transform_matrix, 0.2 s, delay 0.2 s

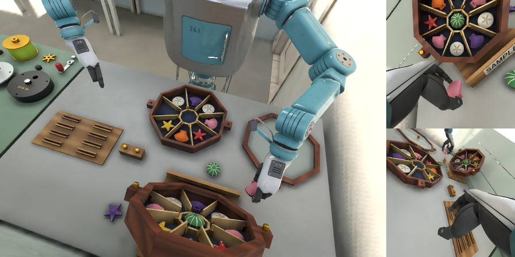R 466 -306 132, 0 0 -100, 71 71 0, 33, tips 15 13 125, 15 80 125, 6 43 74. L 678 289 78, 3 1 -100, -100 4 -3, 29, tips 15 -16 124, 15 -77 125, 6 -44 66. Base. Camera 885 115 629, -54 -8 -84, -26 96 7
right matrix: -0.707 0.707 0.000 0.466 0.707 0.707 0.000 -0.306 0.000 0.000 -1.000 0.132; gripper: 0.033; thumb: 0.015 0.013 0.125; index: 0.015 0.080 0.125; middle: 0.006 0.043 0.074
left matrix: -0.037 -0.999 0.031 0.678 -0.999 0.037 0.006 0.289 -0.007 -0.031 -1.000 0.078; gripper: 0.029; thumb: 0.015 -0.016 0.124; index: 0.015 -0.077 0.125; middle: 0.006 -0.044 0.066
base: 0.000 0.000 0.000

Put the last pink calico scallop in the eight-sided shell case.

right matrix: -0.707 0.707 -0.001 0.466 0.707 0.707 0.000 -0.306 0.000 -0.001 -1.000 0.131; thumb: 0.015 0.014 0.125; index: 0.015 0.079 0.125
left matrix: -0.436 -0.900 0.018 0.615 -0.900 0.436 0.003 0.197 -0.011 -0.015 -1.000 0.084; gripper: 0.014; thumb: 0.015 -0.023 0.123; index: 0.015 -0.070 0.125; middle: 0.006 -0.045 0.064
